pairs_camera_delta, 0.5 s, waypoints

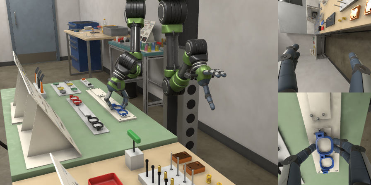R -110 69 1529, 3 96 29, 91 -15 40, 41, tips 0 -30 145, 12 28 146, -12 29 147. L 293 -6 1155, 25 57 -79, -6 82 57, 126, tips 0 75 145, 12 -74 147, -12 -74 147. Base. Camera 1429, -2 -95 -30

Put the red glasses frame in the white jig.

R: position x=+0 y=+2 z=+1 rotation rx=+0.1 ry=+0.0 rz=+0.0 grip=+12 thumb thumb_x=+0 thumb_y=-6 thumb_z=+0 index index_x=+0 index_y=+6 index_z=+0 middle middle_x=+0 middle_y=+6 middle_z=+0 | L: position x=+0 y=+0 z=+0 rotation rx=+0.0 ry=+0.0 rz=-0.1 index index_x=+0 index_y=+0 index_z=+0 middle middle_x=+0 middle_y=+0 middle_z=+0 | base forward=+0 left=+0 turn_left=+0.0
